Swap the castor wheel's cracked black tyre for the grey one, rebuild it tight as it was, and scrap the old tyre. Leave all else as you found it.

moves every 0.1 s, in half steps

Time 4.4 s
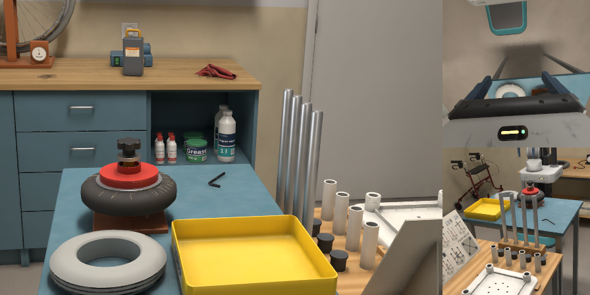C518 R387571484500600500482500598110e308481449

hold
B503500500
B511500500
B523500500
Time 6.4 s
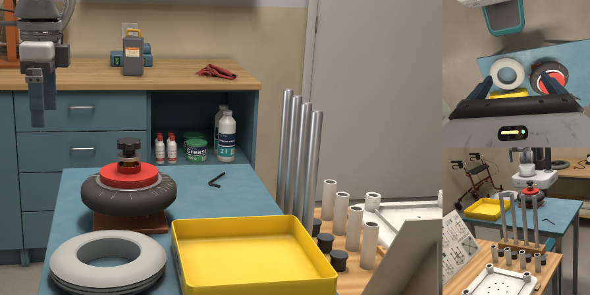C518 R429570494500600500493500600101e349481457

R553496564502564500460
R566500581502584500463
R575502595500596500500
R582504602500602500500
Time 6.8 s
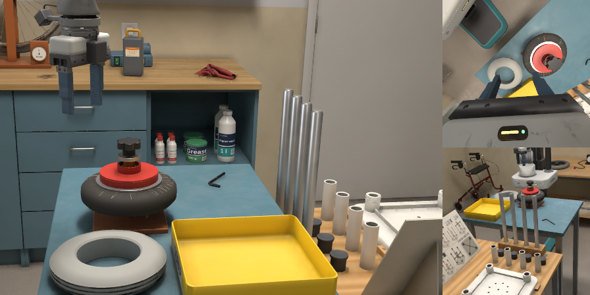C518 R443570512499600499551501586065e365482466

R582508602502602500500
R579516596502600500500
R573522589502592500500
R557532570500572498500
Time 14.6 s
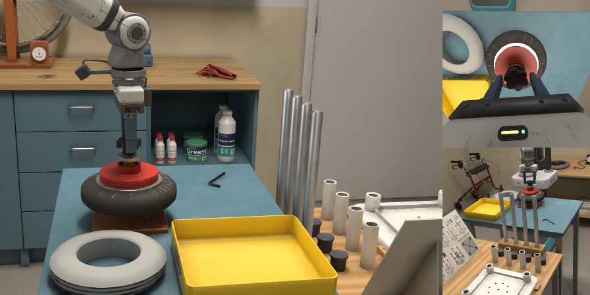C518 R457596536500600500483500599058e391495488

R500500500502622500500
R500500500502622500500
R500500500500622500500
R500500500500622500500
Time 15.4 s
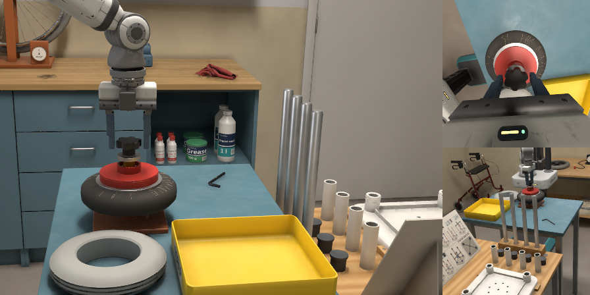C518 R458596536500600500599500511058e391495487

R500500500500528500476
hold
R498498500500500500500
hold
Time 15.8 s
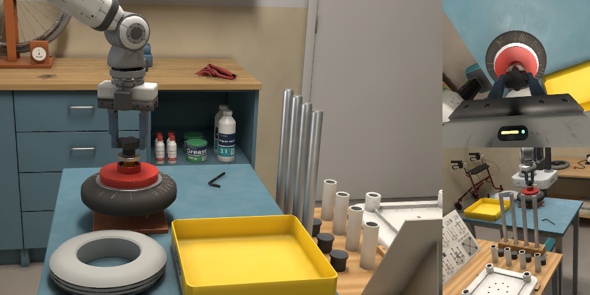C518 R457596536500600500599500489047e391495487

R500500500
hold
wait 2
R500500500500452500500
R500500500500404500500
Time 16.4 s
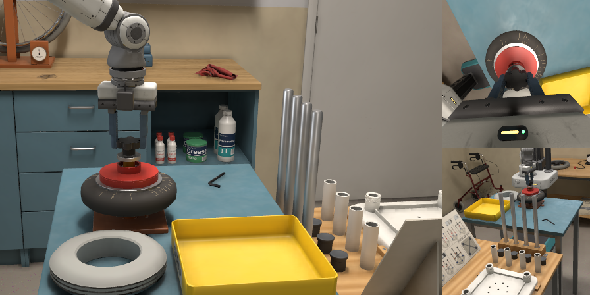C518 R457596536500600500599500511046e391495487

R500500500500380500500
R500500500500378500500
R500500500498376498500
R500500500498376498500
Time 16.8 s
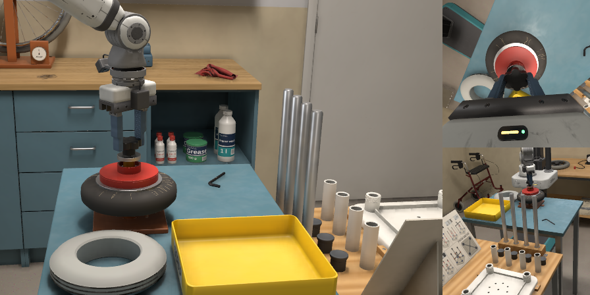C518 R457596536500600500556500583046e391495487

R500500500500378498500
R500500500500378498500
R500500500500376498500
R500500500500376498500
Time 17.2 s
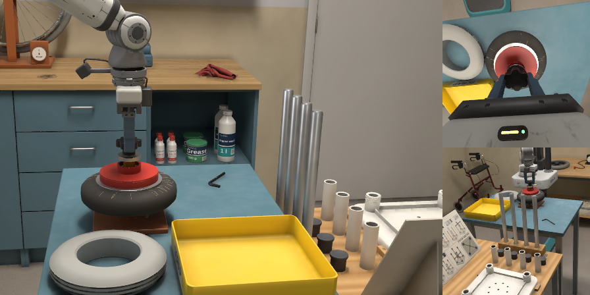C518 R457596536499600500473500596046e391495488

R500500500500378498500
R500500500500378498500
R500500500500378498500
R500500500500376498500
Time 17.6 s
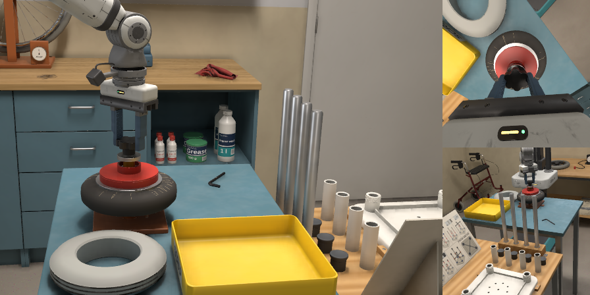C518 R457596536499600500414499551046e391495488

R500500500502376498500
R500500500502378498500
R500500500502378498500
R500500500502378498500
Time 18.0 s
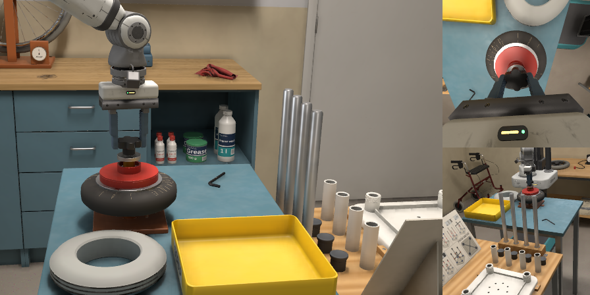C518 R457596536500600499410499457046e391495488

R500500500502376498500
R500500500502376498500
R502500500502378500500
R502500500502378500500
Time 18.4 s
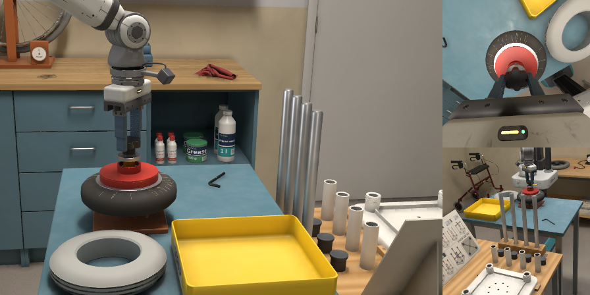C518 R457596536500600499475499403046e391495488

R502500500502378500500
R502500500502384500500
R502500500502426500500
R502500500502470500512
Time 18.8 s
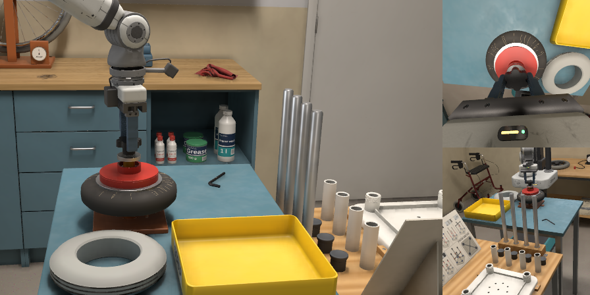C518 R457596536500600499539499408046e391495488

hold
hold
hold
hold
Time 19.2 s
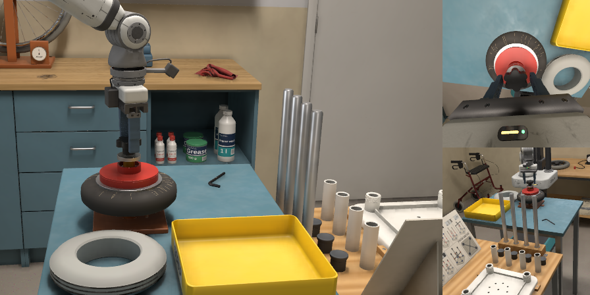C518 R458596536500600500540500408058e391495487

R498498500
R498498500500508500500
R500500500500548500500
R500500500500592500500
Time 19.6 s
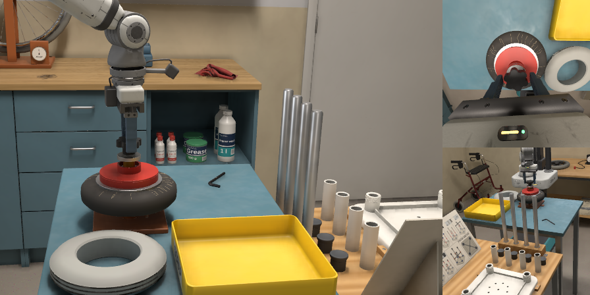C518 R458596536500600500519500402058e391495487

R500500500500618500500
R500498500500622500500
R500500500500622500500
R500500500500622500500
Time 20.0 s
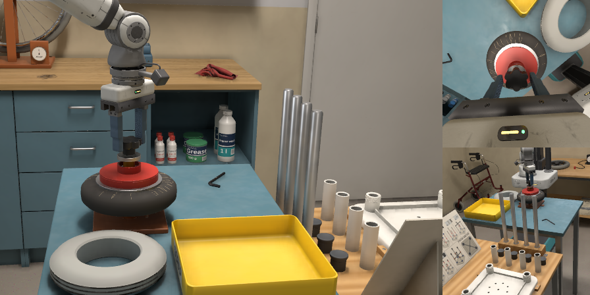C518 R458596536500600500438500422058e391495487

R498500500502624502500
R498498500502624500500
R500500498500622500500
R500500500500622500500
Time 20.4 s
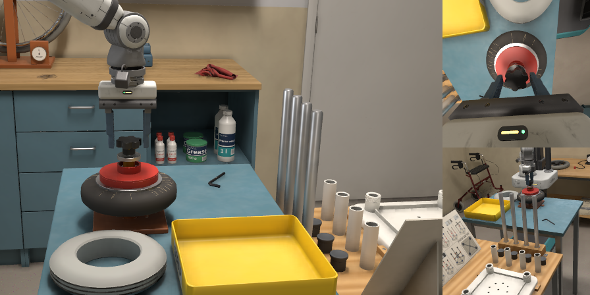C518 R457596536500600500400500498058e390495487

R500500500500622502500
R500498500502622502500
R500500500502622500500
R500500500500624500500
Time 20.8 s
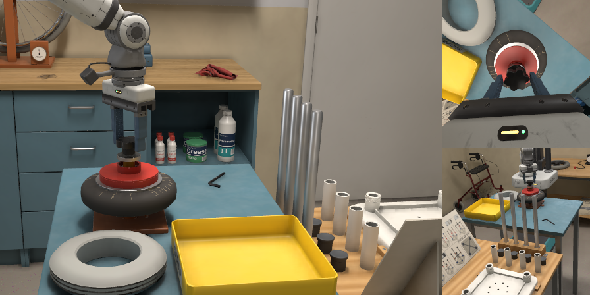C518 R458596536500600500434500575058e390495487

R500500500500624500500
R500500500500622500500
R500500500500622502500
R500498500502622502500
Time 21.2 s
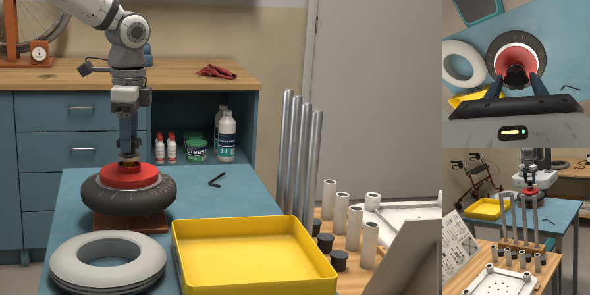C518 R458596536500600500515500599058e391495488

R500500500502622500500
R498500500500622500500
R498500500500622500500
R500500500500624500500
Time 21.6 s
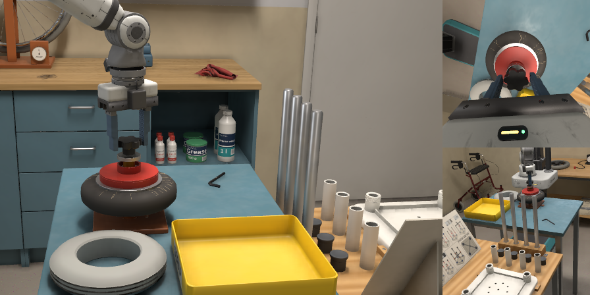C518 R457596536500600500585500552058e391495487

R500498498500624500500
R500498500502614500500
R500500500502574500500
R500500500500530500476
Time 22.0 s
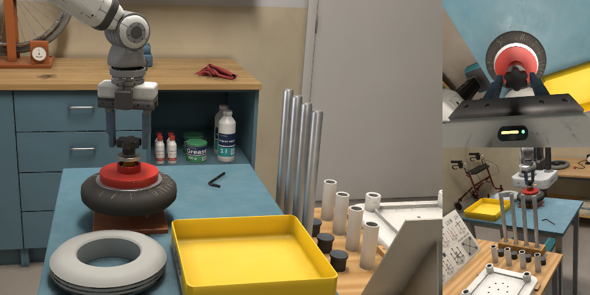C518 R457596536500600500599500489058e390495487

hold
hold
hold
hold
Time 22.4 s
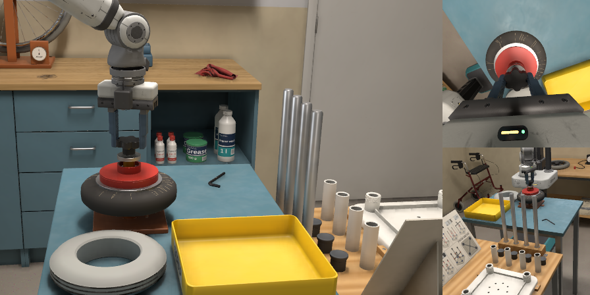C518 R457596536500600500599500489046e391495487

hold
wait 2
R500500500500452500500
R500500500500402500500
R500500500500378500500
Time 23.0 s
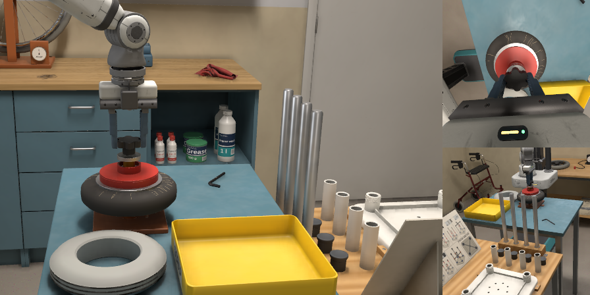C518 R457596536500600500595500532046e391495487

R500500500500378500500
R500500500500378500500
R500500500500378498500
R500500500500378498500
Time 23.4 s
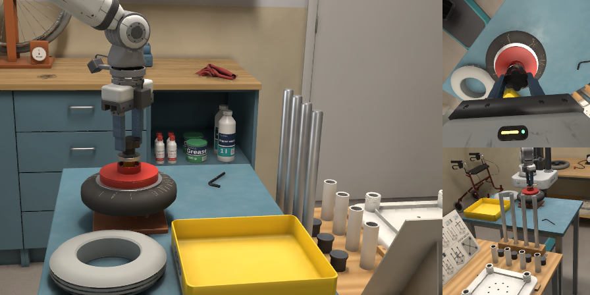C518 R457596536500600500547500588046e390495487

R502500500498378498500
R502500500500376498500
R502500500500376498500
R502500500500378498500
